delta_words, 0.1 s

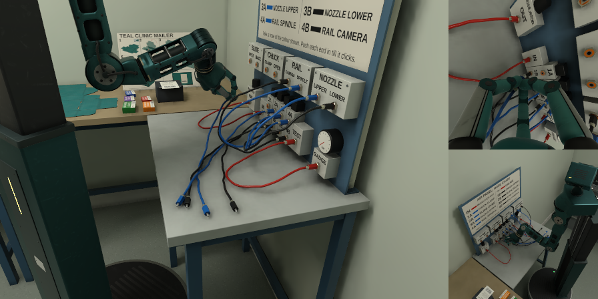R 35 297 990, 63 66 41, 75 -39 -54, 0, tips 0 -11 150, 0 0 145, -10 6 151. Base. Camera 444, 1 46 89, 100 -2 0

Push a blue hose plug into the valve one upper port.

R right 31 down 7 near 1 cw 10 open 25t500526483i478487479m533481469
